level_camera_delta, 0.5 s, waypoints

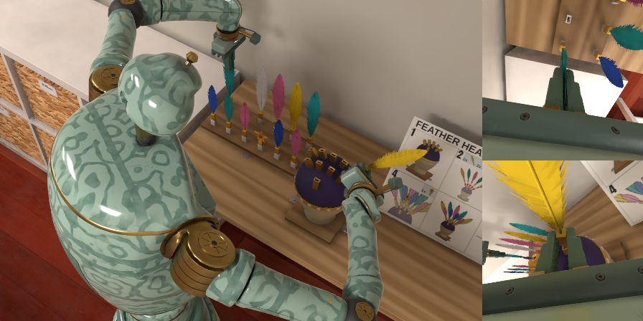R 312 1281 966, 20 43 88, 65 62 -45, 13. L -34 1344 1413, 1 100 0, -57 0 -82, 3. Base. Camera 1546, 0 79 61, 100 0 0

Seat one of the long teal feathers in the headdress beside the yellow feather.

R491514508500500500487 L500501500500500500497 B500500500
